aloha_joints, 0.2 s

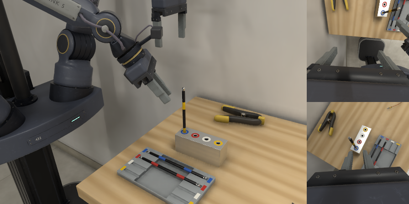R joints -51 44 -17 92 -10 23 12, 517 128 184, 46 33 -82, 54 -84 -4, 26. L joints 1 10 4 90 -21 82 6, 427 286 287, 0 0 -100, 0 -100 0, 110. Torso joints 511. Camera 890 -366 487, -57 68 -46, 78 62 -6
[0.014, 0.174, 0.062, 1.563, -0.363, 1.432, 0.102, 1.00, -0.886, 0.761, -0.305, 1.608, -0.179, 0.403, 0.211, 0.24, 0.511]

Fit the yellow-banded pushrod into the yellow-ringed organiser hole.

[0.014, 0.175, 0.062, 1.561, -0.363, 1.433, 0.102, 1.00, -0.841, 0.822, -0.269, 1.660, -0.212, 0.180, 0.145, 0.24, 0.511]
